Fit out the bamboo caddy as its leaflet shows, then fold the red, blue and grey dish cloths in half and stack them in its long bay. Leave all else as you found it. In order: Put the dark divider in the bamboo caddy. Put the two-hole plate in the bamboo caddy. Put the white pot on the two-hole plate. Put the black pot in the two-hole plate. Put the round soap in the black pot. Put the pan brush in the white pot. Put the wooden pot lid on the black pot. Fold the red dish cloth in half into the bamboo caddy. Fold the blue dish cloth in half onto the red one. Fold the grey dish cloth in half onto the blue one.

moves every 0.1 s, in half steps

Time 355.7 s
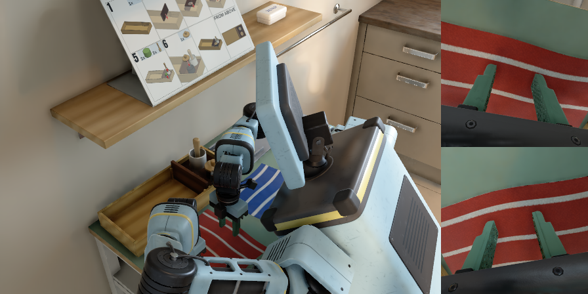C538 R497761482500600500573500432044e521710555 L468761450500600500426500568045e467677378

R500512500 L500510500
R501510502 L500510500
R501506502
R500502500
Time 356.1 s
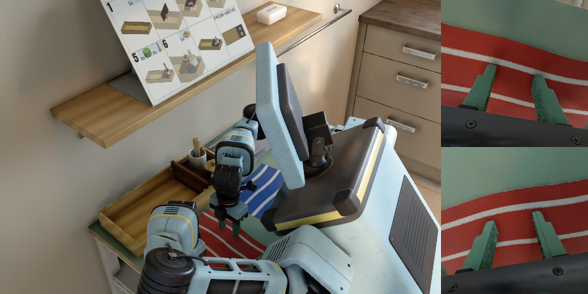C538 R497763482500600500573500432044e521711556 L468763451500600500426500568045e466678379

hold
hold
R500500500
R500502500 L500504500
R500506500 L499506498
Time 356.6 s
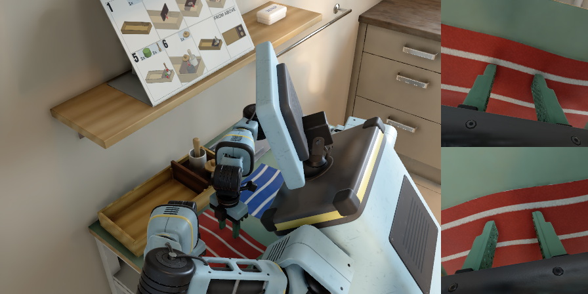C538 R497763482500600500573500432044e521711556 L468763451500600500426500568045e466678379

R500506500 L500506500
R500506500 L500506500
R500506500 L500508500
R500506500
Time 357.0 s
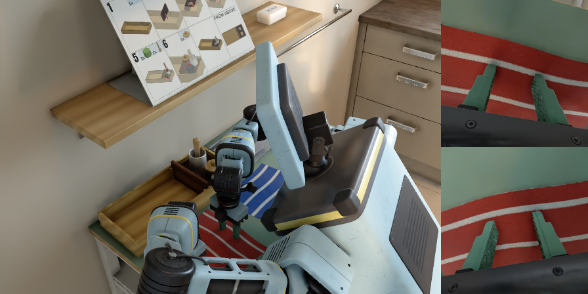C538 R497764482500600500573500432044e521712556 L468764451500600500426500568045e466678379

R498506501
R498508501 L500506500
hold
R498506501502500499497 L500506500500500500496
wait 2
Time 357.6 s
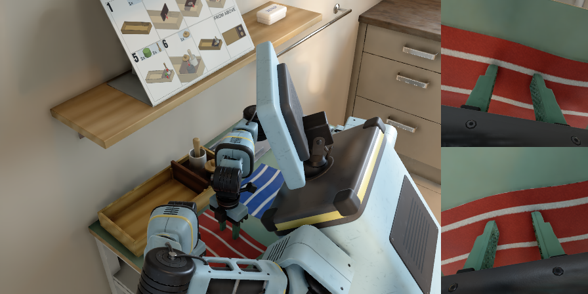C538 R497764482500600500573500432042e521712555 L468764450501600500426501568042e466678379

hold
R498504501501500502494 L498506501501500502494
R498506501
R498506501500500500497 L498508501
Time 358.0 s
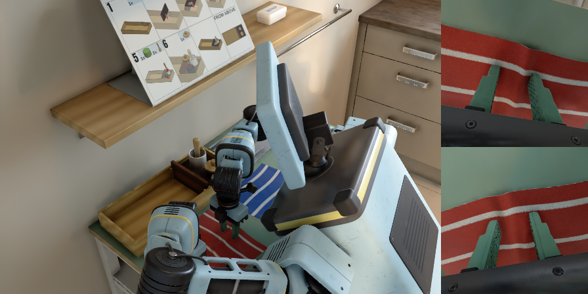C538 R497764482500600500574500432036e521712555 L468764450500600500426500568036e466678379

L498506501
R497506502500500500496 L498506501500500500494
hold
R498506501501500502494 L498506501501500502494
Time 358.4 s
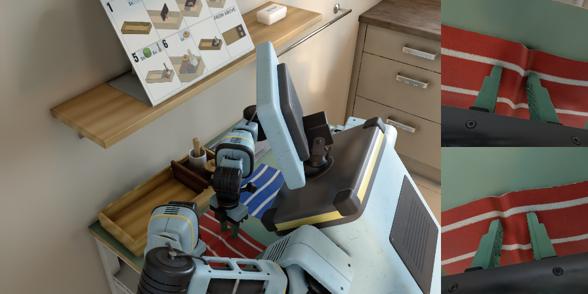C538 R497764482500600500574500432031e521712555 L468764450500600500426501568031e466678379

hold
R498506501500500500495 L498508501500500500494
hold
R498506504500500500497 L497506502
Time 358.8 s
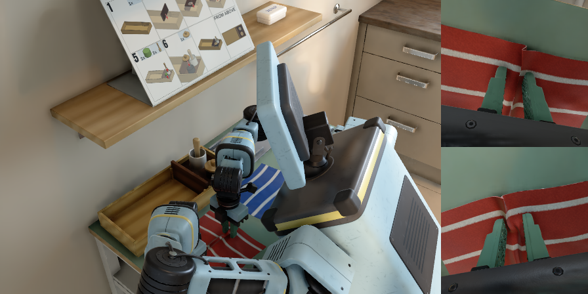C538 R497764482500600500574500432021e521712555 L468764450500600499427501568021e466678379

hold
R498506501500500500496 L497506502501500502495
hold
hold
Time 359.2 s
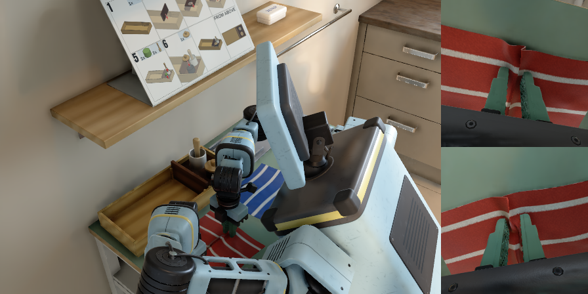C538 R497764482500600499574500432016e521712556 L468764450500600500427500568016e466678379

hold
R498506501502500499494 L498506501500500500494
hold
R498506501500500500500
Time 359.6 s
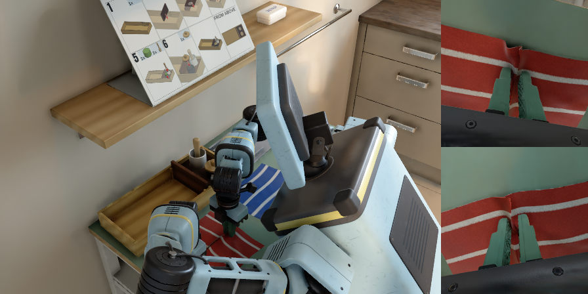C538 R497764482500600500574500432011e521712555 L468764450500600499427500568011e466678379

hold
R498506501500500500496 L497506499500498500496
hold
L497508499500500500495
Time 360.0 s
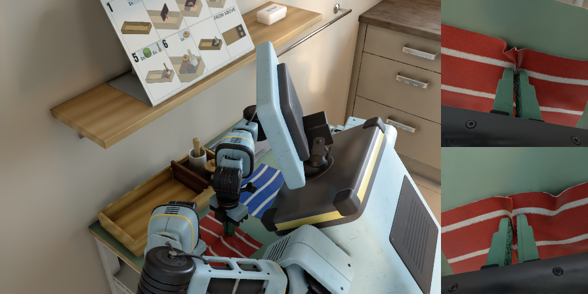C538 R497764482500600500574500432008e521712555 L468764451500600500426500567003e466678379

hold
hold
L497506499
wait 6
L499508498
hold
L497506499
L497506499500500500500
hold
hold
hold
hold
L499508498
hold
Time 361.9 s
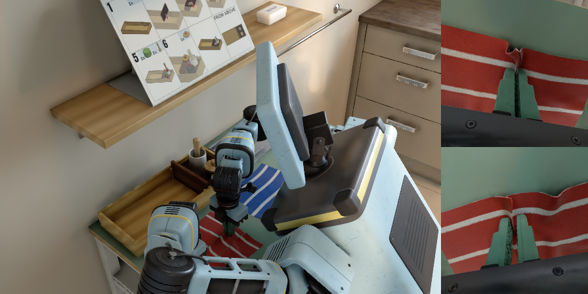C538 R497764482500600500574500432008e521712555 L468764451500600500426500568003e466678379

L497506499
hold
hold
hold
hold
L499508498
hold
hold
L497506499
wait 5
L499508498
hold
